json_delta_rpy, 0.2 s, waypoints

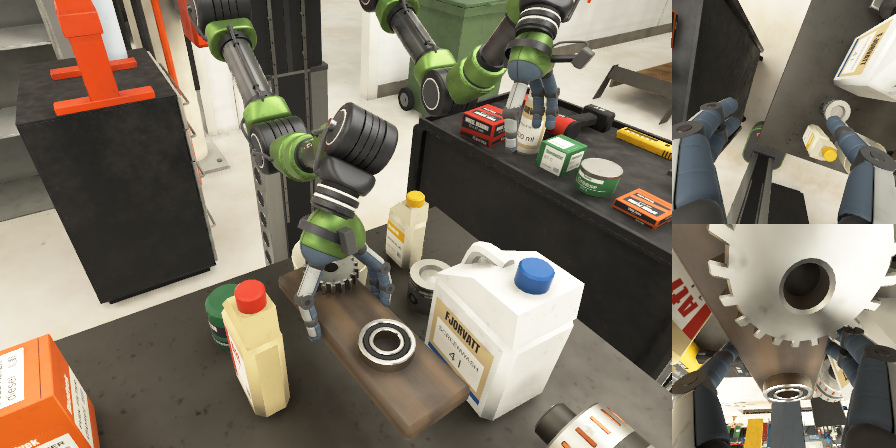R 800 -295 1127, 33 4 -94, -10 99 1, 93, tips 0 -57 146, 12 53 147, -12 53 147. L 715 94 1271, 20 6 -98, 29 -96 0, 98, tips 0 57 146, 12 -58 147, -12 -58 147. Camera 1165 -509 1601, -70 37 -61, 48 88 -1

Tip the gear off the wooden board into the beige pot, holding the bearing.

{"right": {"position": {"x": -63.0, "y": -2.9, "z": 25.1}, "rotation": {"roll": 0.5, "pitch": -0.2, "yaw": 6.5}, "grip": 0.62, "thumb": {"thumb_x": 0.0, "thumb_y": 35.6, "thumb_z": -1.9}, "index": {"index_x": 0.0, "index_y": -27.4, "index_z": -1.3}, "middle": {"middle_x": 0.0, "middle_y": -34.9, "middle_z": -4.0}}, "left": {"position": {"x": -1.4, "y": 0.5, "z": 0.9}, "rotation": {"roll": 0.0, "pitch": -0.1, "yaw": 0.0}, "grip": 0.76, "thumb": {"thumb_x": 0.0, "thumb_y": -0.3, "thumb_z": -1.3}, "index": {"index_x": 0.0, "index_y": 2.0, "index_z": -1.0}, "middle": {"middle_x": 0.0, "middle_y": 2.0, "middle_z": -1.0}}}
